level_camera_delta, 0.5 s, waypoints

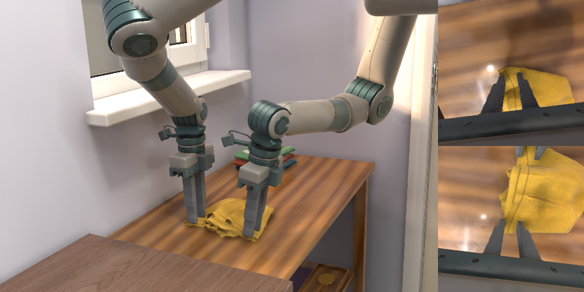R 49 484 1027, -17 98 10, 49 0 87, 26. L -80 485 1116, 0 100 0, 49 0 87, 27. Base. Camera 1285, -1 27 96, 100 5 0

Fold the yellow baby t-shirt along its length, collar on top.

R500504500 L500504500500500500500 B500500500
